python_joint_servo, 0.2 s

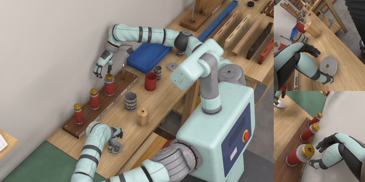R joints 92 47 -57 70 127 -81 -13, 645 -90 132, -1 1 -100, 25 97 1, 33, tips 13 16 104, 18 62 105, 3 62 105. L joints 59 72 -49 128 105 -63 -1, 419 131 35, 1 -1 -100, -13 99 -1, 69, tips 12 1 104, 18 -80 106, 3 -80 106. Torso joints 132. Base. Camera -168 884 1350, 38 -58 -72, -82 -57 3
right.servo_j([1.603, 0.825, -0.989, 1.225, 2.220, -1.420, -0.236])
right.gripper.move(0.033)
right.move_thumb(0.013, 0.016, 0.104)
right.move_index(0.018, 0.062, 0.105)
right.move_middle(0.003, 0.062, 0.105)
left.servo_j([1.031, 1.252, -0.850, 2.241, 1.831, -1.106, -0.026])
left.gripper.move(0.069)
left.move_thumb(0.012, 0.001, 0.104)
left.move_index(0.018, -0.080, 0.106)
left.move_middle(0.003, -0.080, 0.106)
torso.move(0.132)
base.move(0.000, 0.000, 0.000)

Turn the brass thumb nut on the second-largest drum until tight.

right.servo_j([1.589, 0.864, -0.998, 1.359, 2.174, -1.373, -0.154])
right.gripper.move(0.034)
right.move_thumb(0.012, 0.016, 0.104)
left.servo_j([1.030, 1.253, -0.850, 2.245, 1.829, -1.105, -0.024])
left.move_index(0.017, -0.080, 0.105)
